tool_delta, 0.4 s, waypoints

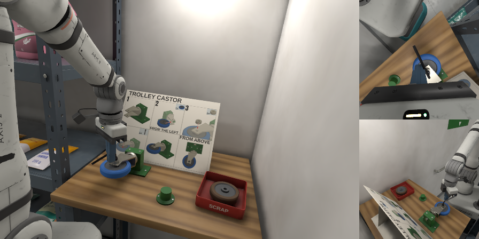R -181 346 588, 0 100 1, -68 0 73, 0. Base. Camera 469, 3 32 95, 100 -10 0

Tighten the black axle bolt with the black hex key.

R483559500500501500500 B501500500
